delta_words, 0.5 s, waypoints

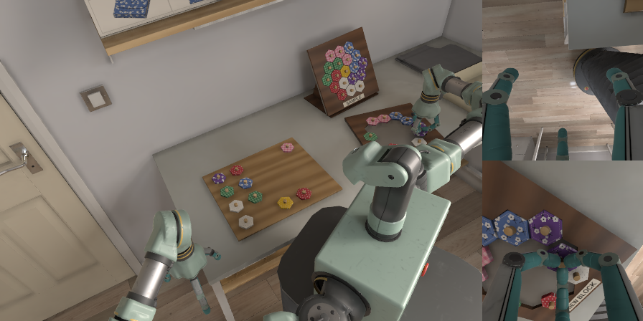R 582 949 1038, 1 100 0, 18 0 -98, 8, tips 0 -12 132, 9 5 132, -11 6 132. L -228 822 410, 0 100 0, 62 0 79, 142, tips 0 82 147, 71 -41 147, -71 -41 147. Base. Camera 1781, -10 70 71, 99 14 0

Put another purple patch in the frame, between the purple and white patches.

R right 1 down 16 tipaway 0 close 8t500506497i491494493m509494494 L right 0 B500500500
